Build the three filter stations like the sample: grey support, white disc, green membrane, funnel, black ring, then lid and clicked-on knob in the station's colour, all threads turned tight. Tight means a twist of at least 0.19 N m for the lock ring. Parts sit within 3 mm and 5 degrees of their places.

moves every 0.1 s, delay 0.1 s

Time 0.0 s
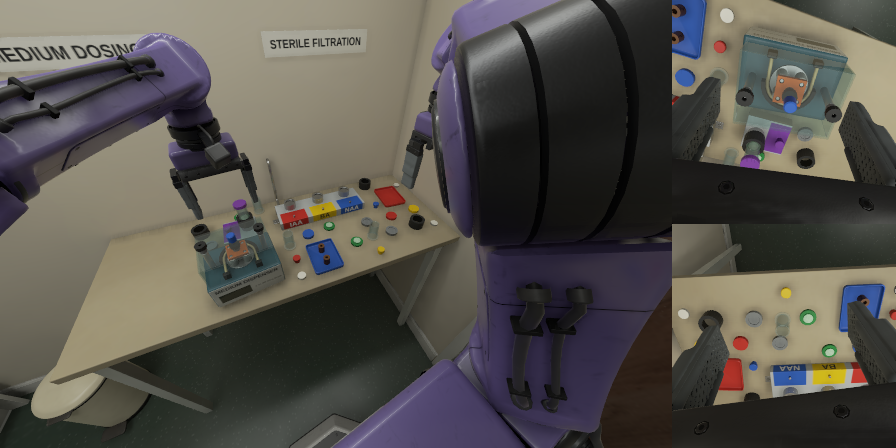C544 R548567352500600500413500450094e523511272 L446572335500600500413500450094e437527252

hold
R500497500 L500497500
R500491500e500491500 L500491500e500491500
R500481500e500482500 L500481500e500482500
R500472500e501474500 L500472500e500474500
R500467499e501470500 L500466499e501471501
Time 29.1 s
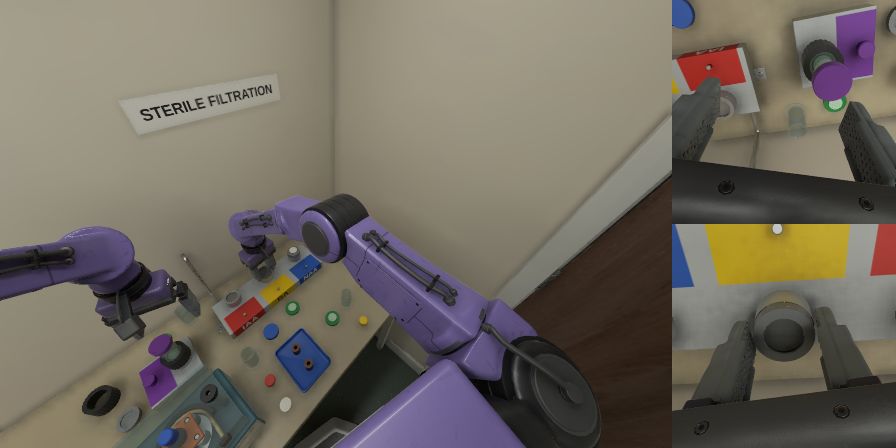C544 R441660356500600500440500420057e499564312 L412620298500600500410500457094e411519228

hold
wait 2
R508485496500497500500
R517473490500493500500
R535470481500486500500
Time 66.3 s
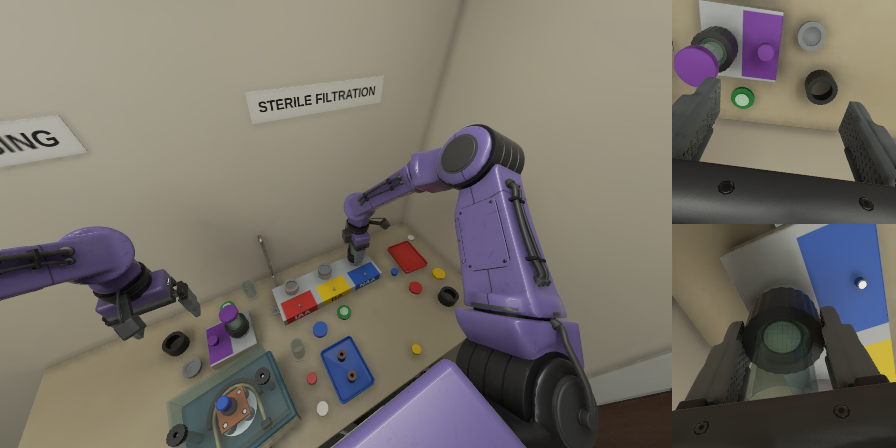C544 R517657373499600500520500402055e553543325 L412620298500600500410500457094e411519228

R501500499499573500500
R501500499499573500500
R501500498499573500500
R501500498499573500500
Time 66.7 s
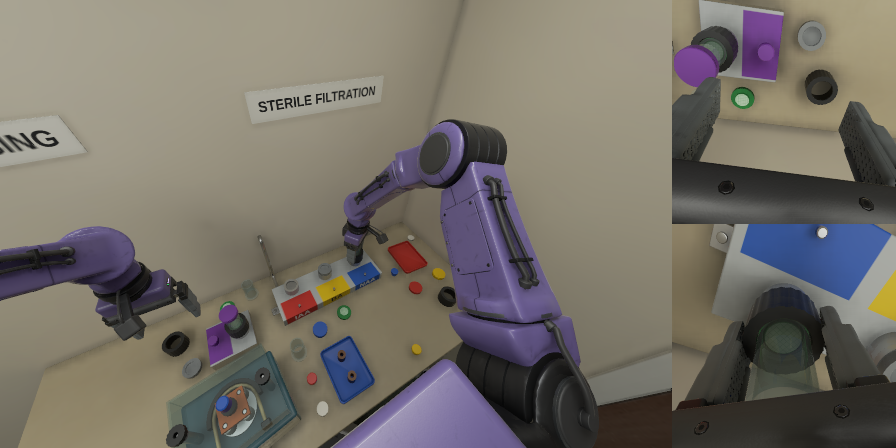C544 R517657373499600501445500416055e543539323 L412620298500600500410500457094e411519228

R501500498499569500500
R501500498499551500500
R501500498499530500500
hold
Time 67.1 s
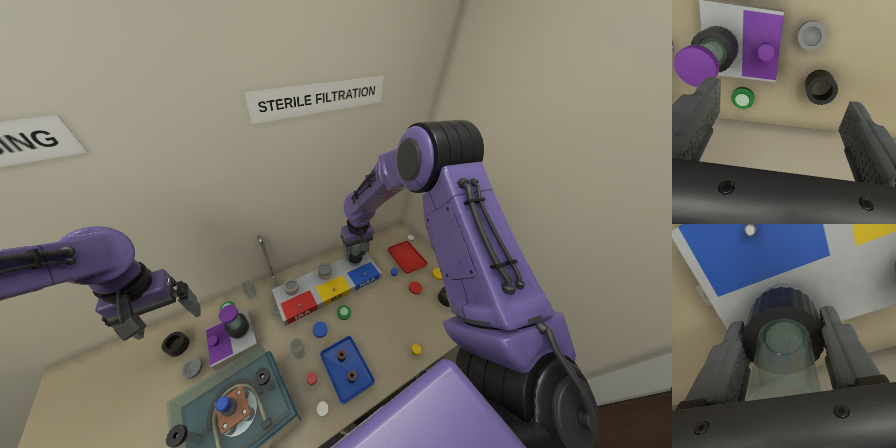C544 R517657373500600501403500474055e534538320 L412620298500600500410500457094e411518228

hold
hold
hold
R500500497499522500500
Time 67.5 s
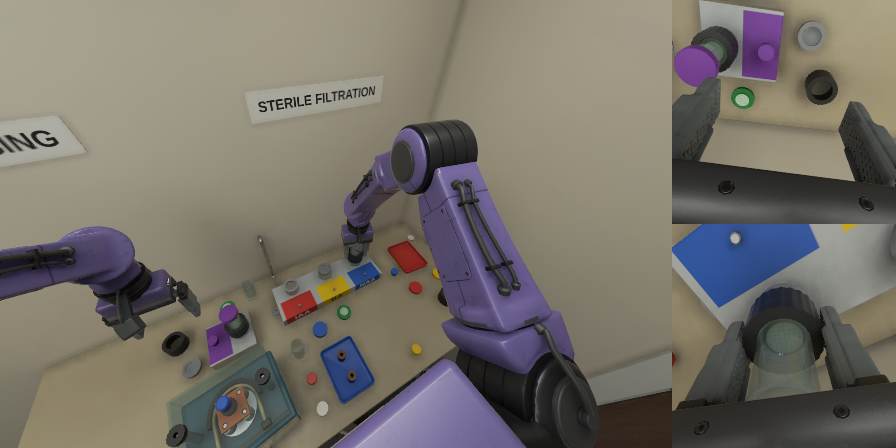C544 R517657373500600501401500486055e533538320 L412620298500600500410500457094e411519228

R500500497499545500500
R500500497499565500500
R500500497500574500500
R500500497500577500500
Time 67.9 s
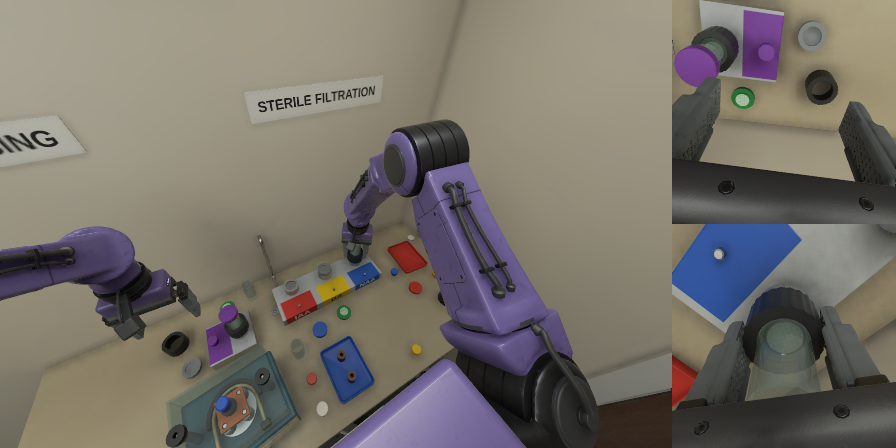C544 R517657373500600501402500520055e529538319 L412620298500600500410500457094e411518228

R500500497500577500500
R500500498500578500500
R500500498500578500500
R500500498500578500500
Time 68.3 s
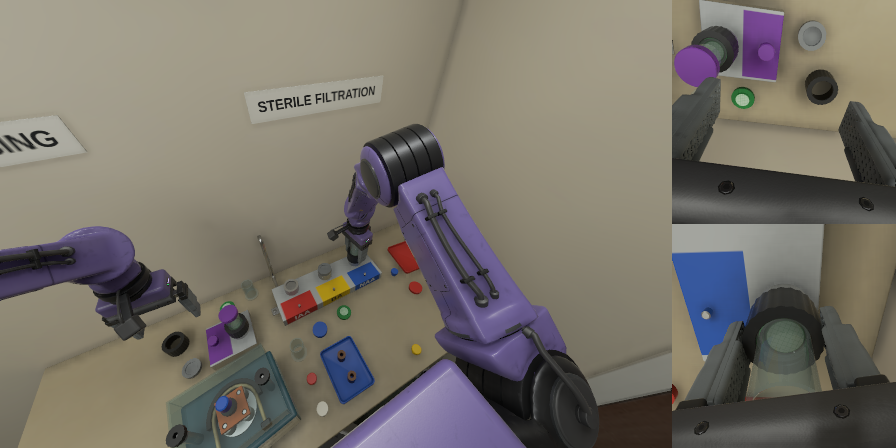C544 R517657373501600500448500585055e520540316 L412620298500600500410500457094e411518228

R499500498500574500500
R499500498500554500500
R499500499500532500500
hold
